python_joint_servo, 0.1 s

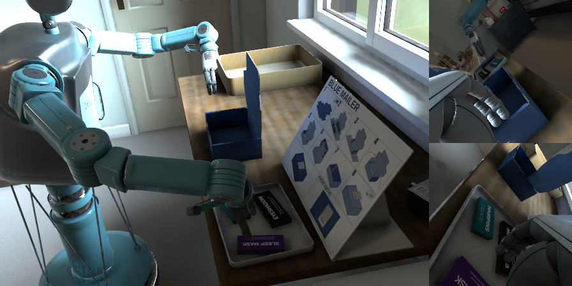R joints 77 59 -63 45 116 -80 -105, 565 -489 828, 21 -3 -98, 17 98 0, 59, tips 15 10 125, 21 84 125, 4 84 125. L joints 70 43 -50 81 108 -79 -64, 546 190 879, 0 -21 -98, 0 98 -21, 32, tips 15 -23 124, 21 -70 125, 4 -70 125. Torso joints 217. Base. Camera 483 -1191 1457, 3 86 -50, 99 -10 -10
right.servo_j([1.350, 1.025, -1.100, 0.792, 2.025, -1.397, -1.835])
right.gripper.move(0.059)
right.move_thumb(0.015, 0.010, 0.125)
right.move_index(0.021, 0.084, 0.125)
right.move_middle(0.004, 0.084, 0.125)
left.servo_j([1.216, 0.755, -0.865, 1.408, 1.877, -1.373, -1.108])
left.gripper.move(0.032)
left.move_thumb(0.015, -0.023, 0.124)
left.move_index(0.021, -0.070, 0.125)
left.move_middle(0.004, -0.070, 0.125)
torso.move(0.217)
base.move(0.000, 0.000, 0.000)

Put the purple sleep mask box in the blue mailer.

right.servo_j([1.332, 1.008, -1.096, 0.762, 2.024, -1.387, -1.858])
right.gripper.move(0.060)
right.move_thumb(0.015, 0.009, 0.125)
left.servo_j([1.216, 0.754, -0.865, 1.407, 1.877, -1.374, -1.109])
left.move_index(0.022, -0.071, 0.126)
left.move_middle(0.004, -0.071, 0.126)
